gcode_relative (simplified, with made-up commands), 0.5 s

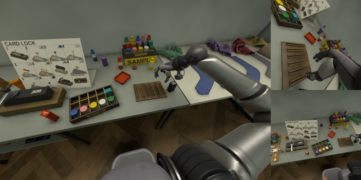R 455 -241 129, 1 0 -100, 84 54 1, 45, tips 13 10 105, 20 68 105, 5 68 105, -8 34 55. Base. Head -13 52. Camera 124 -19 493, 61 -13 -78, -22 -98 0

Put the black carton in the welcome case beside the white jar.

G91 G1 X-4.8 Y-68.9 Z-18.2 A0.4 B0.2 C-16.1 S45.3
